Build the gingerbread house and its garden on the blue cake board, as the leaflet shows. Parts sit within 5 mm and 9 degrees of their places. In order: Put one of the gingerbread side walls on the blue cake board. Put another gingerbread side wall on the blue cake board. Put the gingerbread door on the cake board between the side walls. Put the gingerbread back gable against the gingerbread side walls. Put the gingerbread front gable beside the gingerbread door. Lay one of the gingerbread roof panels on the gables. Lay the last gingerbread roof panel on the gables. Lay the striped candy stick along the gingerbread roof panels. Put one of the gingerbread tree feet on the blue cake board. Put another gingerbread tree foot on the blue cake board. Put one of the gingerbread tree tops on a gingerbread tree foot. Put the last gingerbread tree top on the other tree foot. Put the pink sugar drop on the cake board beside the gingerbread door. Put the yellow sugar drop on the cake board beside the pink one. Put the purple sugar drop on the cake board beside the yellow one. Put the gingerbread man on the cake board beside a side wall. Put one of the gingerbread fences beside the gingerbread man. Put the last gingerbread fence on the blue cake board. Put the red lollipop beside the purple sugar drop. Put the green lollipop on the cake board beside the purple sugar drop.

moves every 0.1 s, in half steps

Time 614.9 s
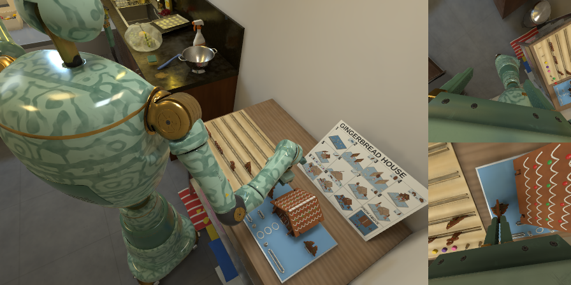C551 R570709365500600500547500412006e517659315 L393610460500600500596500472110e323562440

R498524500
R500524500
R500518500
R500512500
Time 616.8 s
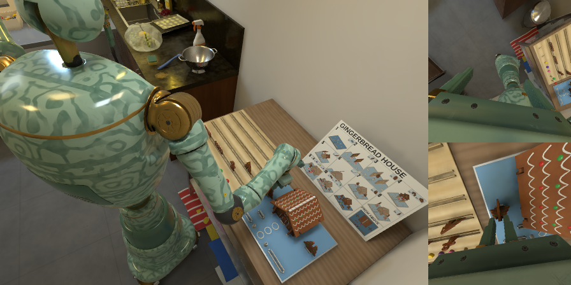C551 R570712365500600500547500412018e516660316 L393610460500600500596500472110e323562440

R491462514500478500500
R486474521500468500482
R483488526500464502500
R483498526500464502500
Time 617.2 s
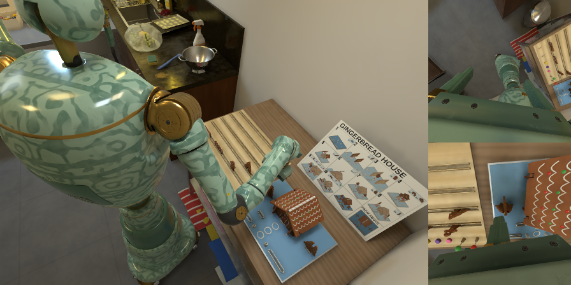C551 R567707369500600500564500423000e519658316 L393610460500600500596500472110e323562440

R483500526500462500500
R483500526500462500500e504504511
R483500526500462500500e503504514
R483500528500464500500e504504511
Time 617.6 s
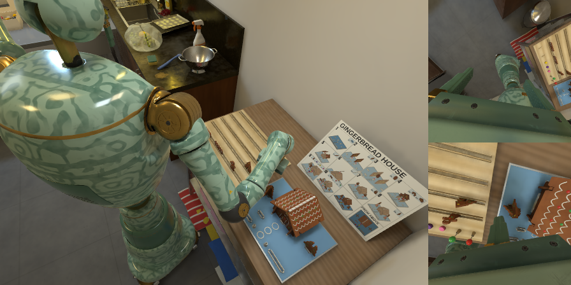C551 R564707375500600500582500443000e520658318 L393610460500600500596500472110e323562440

R483500526500464500500e506502511
R483500526500462502500
R483498526500462502500
R483498526500464500500
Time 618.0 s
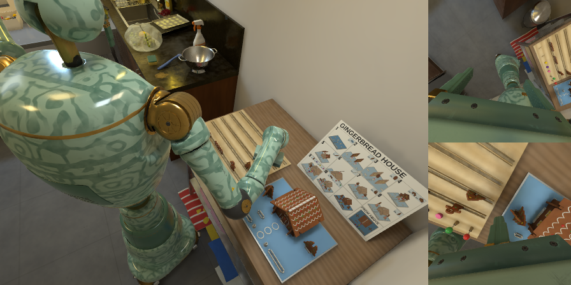C551 R560707381500600500595500468000e522658320 L393610460500600500596500472110e323562440

R483500526502464500500
R483500528502462500500
R483498526500462500500e503504516
R483498526500464500500
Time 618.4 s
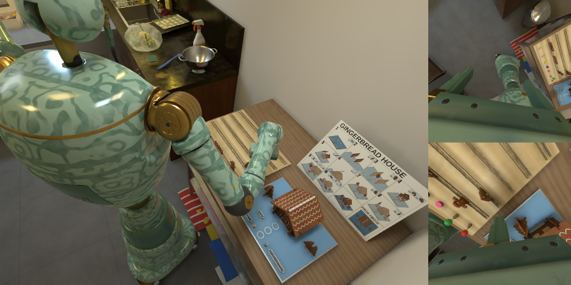C551 R557707386500600500600500495000e523658323 L393610460500600500596500472110e323562440

R483500526500464500500
R483500526500462500500
R483500526500462500500
R483500526500464502500
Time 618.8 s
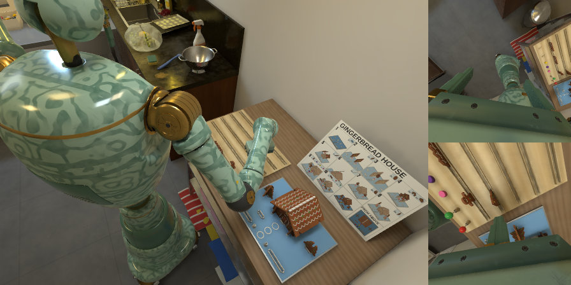C551 R553707392500600499597500523000e525658326 L393610460500600500596500472110e323562440

R483500526500464502500e502508518
R486506523502468500518
R489518516502476500500
R492520510500486500500
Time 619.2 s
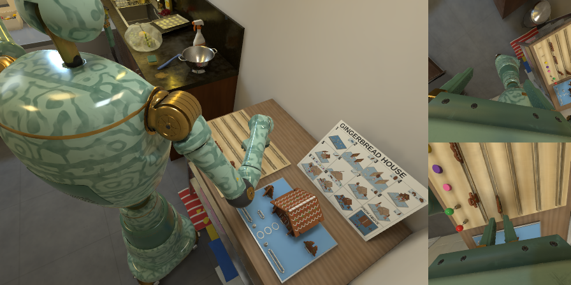C551 R550709397500600500590500545018e525660330 L393610460500600500596500472110e323562440

R497512505500494500500
R500504500
hold
R500500500
R500500500
hold
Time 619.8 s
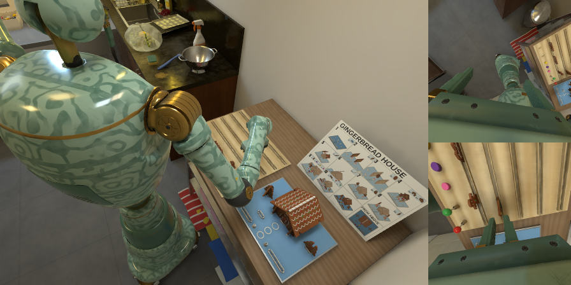C551 R550711398500600500588500547018e524661330 L393610460500600500596500472110e323562440

hold
R500512500
R500526502
R500532502
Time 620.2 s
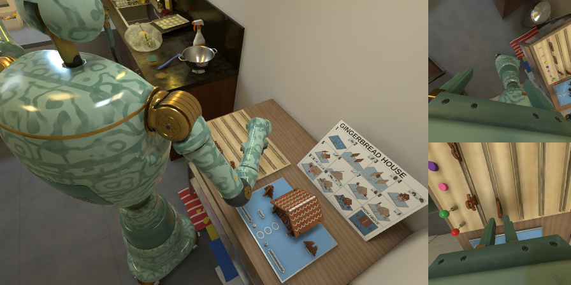C551 R550714398500600500588500547018e523662331 L393610460500600500596500472110e323562440

R500530500
R500524500
R500518500
hold
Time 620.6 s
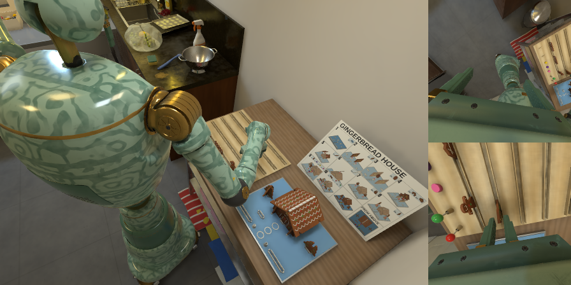C551 R550719398500600500588500547018e522663332 L393610460500600500596500472110e323562440

R500502498
hold
R498500500502500500489
hold
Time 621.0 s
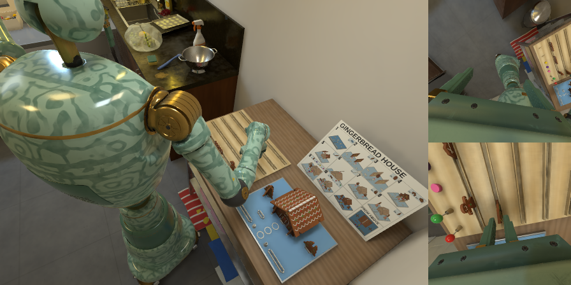C551 R550719398500600501588500547006e521663331 L393610460500600500596500472110e323562440

hold
hold
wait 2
R502484498
R502470498e506496499
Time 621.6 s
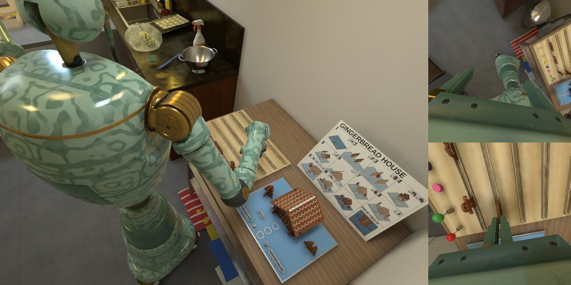C551 R550718398500600501588500547006e522663331 L393610460500600500596500472110e323562440

R500464500
R498466500
R500478500
hold
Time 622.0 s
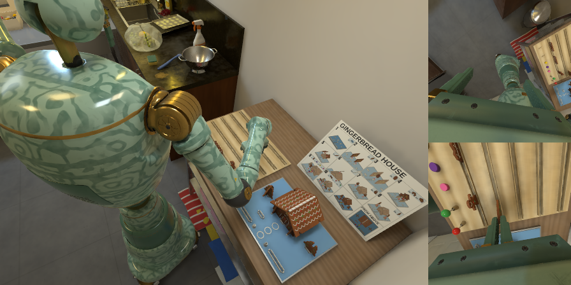C551 R550712398500600501588499547006e523662330 L393610460500600500596500472110e323562440

hold
hold
R500472500
R500444498
R500424498e539466492
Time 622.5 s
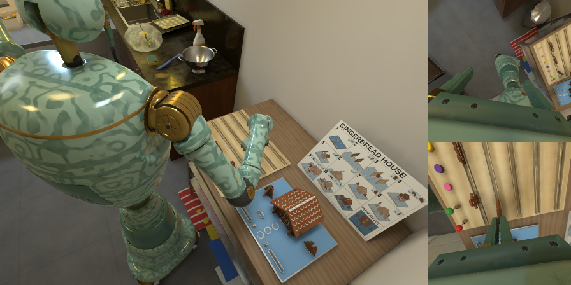C551 R550706398500600501588499547006e526659330 L393610460500600500596500472110e323562440

R503414493498502500500e549454490
R511410482498508500500e555438481
R520414465498516500500e548432466
R530432447500526502500e527444452
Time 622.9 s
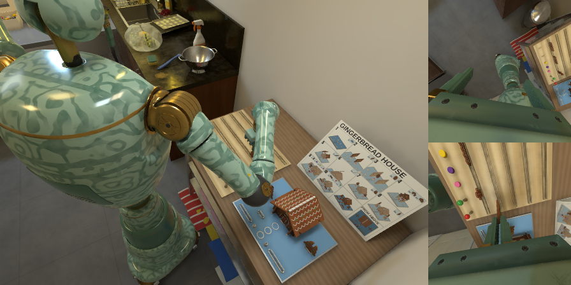C551 R552688394501600500591499542006e536648325 L393610460500600500596500472110e323562440

R539452431500534502500e505462444
R544474422498540502500e487480444
R546488422498540500500e476492450
R547496421498540500500e471498455
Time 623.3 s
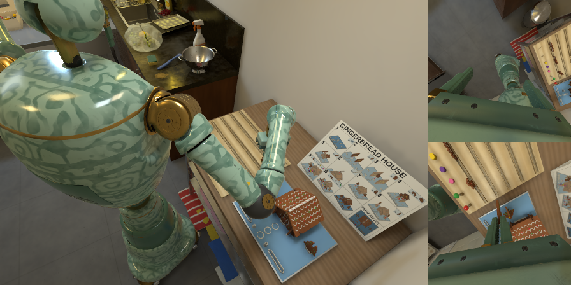C551 R560681379500600501599500516006e534643314 L393610460500600500596500472110e323562440

R547498421498540500500e472498461
R547498419498540500500e473498465
R545498420498540500500e473498469
R547496419498540498500e476500474
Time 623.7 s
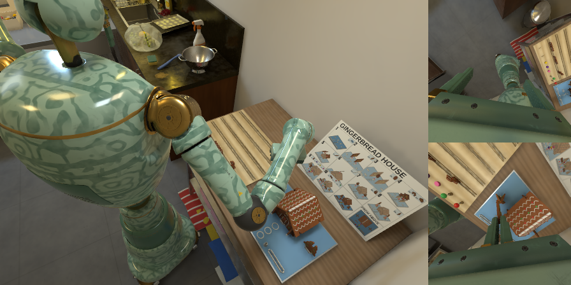C551 R570680362500600501599501487006e528643306 L393610460500600500596500472110e323562440

R547496419498540498500
R547498419498540500500
R547498421500540500500
R545498420500540498500
